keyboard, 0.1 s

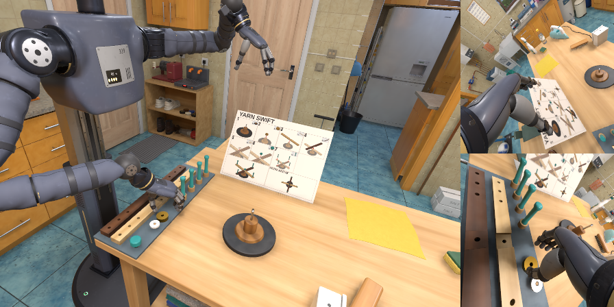R -172 598 648, 0 100 0, 89 0 45, 54, tips 15 12 124, 21 81 125, 4 82 125, -12 82 122, -27 84 109. L 92 170 906, 0 100 0, -92 0 40, 96, tips 15 12 123, 21 -106 124, 4 -106 125, -13 -107 122, -28 -104 102. Base. Camera 648, 4 50 87, 100 -8 0

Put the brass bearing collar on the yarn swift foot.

R> a2 s4
